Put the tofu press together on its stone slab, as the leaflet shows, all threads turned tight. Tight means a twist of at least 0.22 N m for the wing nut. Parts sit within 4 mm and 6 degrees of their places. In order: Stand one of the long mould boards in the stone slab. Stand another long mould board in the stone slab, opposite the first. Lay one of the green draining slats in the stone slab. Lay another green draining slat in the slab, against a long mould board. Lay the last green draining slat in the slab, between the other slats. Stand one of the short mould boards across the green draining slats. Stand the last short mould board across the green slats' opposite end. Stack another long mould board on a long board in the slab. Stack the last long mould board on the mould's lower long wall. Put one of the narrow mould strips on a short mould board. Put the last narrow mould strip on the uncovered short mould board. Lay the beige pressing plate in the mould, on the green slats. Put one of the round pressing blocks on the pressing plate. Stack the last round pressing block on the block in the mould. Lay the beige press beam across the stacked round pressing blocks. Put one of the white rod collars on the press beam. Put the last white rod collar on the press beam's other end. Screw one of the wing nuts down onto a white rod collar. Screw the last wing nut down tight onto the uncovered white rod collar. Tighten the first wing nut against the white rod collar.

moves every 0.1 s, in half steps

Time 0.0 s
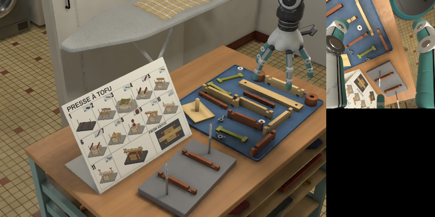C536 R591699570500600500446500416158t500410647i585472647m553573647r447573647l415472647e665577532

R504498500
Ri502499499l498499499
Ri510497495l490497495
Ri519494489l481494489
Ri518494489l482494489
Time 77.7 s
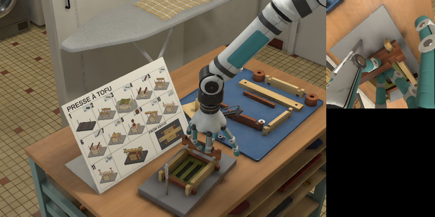C536 R532749536500600500439500420008t500488646i589471645m507510646r494510645l411471645e604612532

R504504500
hold
Rm494487492r506487492
hold
R504500500500502500500t500516490m495487492r505487492
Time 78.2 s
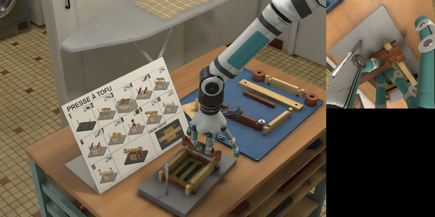C536 R533749536500600500439500421008t500488646i589471645m507510646r493510645l411471645e604612533

R504502500
R502506500500502500500
R502508500
R504508500
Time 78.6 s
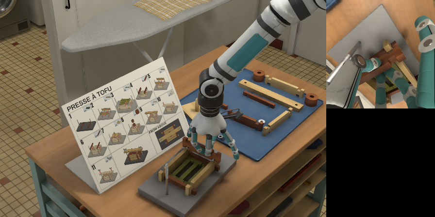C536 R533751536500600500438500421008t500487646i589471645m507510646r493510645l411471645e603614532

R504508500
R504508500
R502508500
R502508500
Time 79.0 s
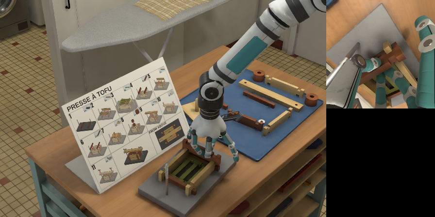C536 R533753536500600500438500421008t500487646i589471645m507510646r493510645l411471645e602615532

R502510500
R502508502
hold
hold
R504500500t500515490m495489493r505488493
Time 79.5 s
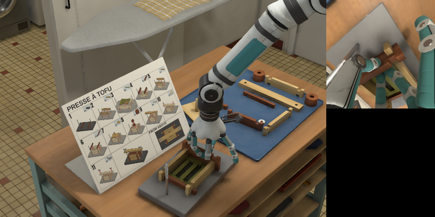C536 R533755536500600500438500421008t500487646i589471645m507510646r493510645l411471645e601616533

R504498500t500507496m498494497r502494497
Rt500499500m500500501r501500500
Rm500501500r500501500
Rm501501500r499501500
Rt500500499
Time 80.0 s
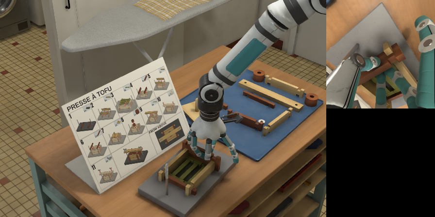C536 R533755536500600500438500421012t500485646i589471645m508512646r493512646l411471645e601616533

R502496500t500499499i502500499m502501499r499501499l498500499
R502494500t500495499m503504499r497503499
R502488500t500495500r497504500
R504472500t500497501i505498498r498503501l496498498
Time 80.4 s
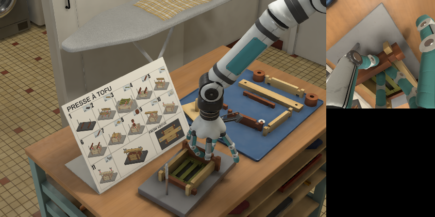C536 R533753536500600500438500421020t500481645i591471644m510515645r490514645l409471644e602616533

R504452502i513495493m501502501r498502501l487496493
R504428502t500500501i515495490m501501501l485495490
R508410506i514495490l485495490
R523406525i508497493l490497492
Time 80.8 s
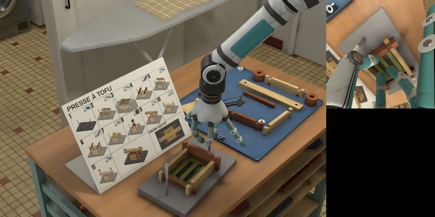C536 R534737537500600500438500421023t500481647i606466636m511516646r489516646l392465634e608606532

R540418549i508497493l493498494
R558458572i507498494l497499497
R569500586i504499496
R573524591500498500500
